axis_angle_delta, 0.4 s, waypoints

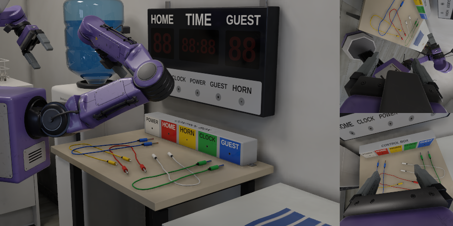R 390 -329 1103, 55 -39 -74, -58 -82 0, 94. L 464 60 1150, -22 -67 -71, -19 -69 70, 94. Camera -1030 -910 1305, 93 29 -21, 30 -95 0

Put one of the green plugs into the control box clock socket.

right position: -0.7 0.0 -0.5; rotation: 0.46 0.70 -0.56 2.5
left position: 0.0 0.0 0.0; rotation: -0.01 0.00 1.00 0.1
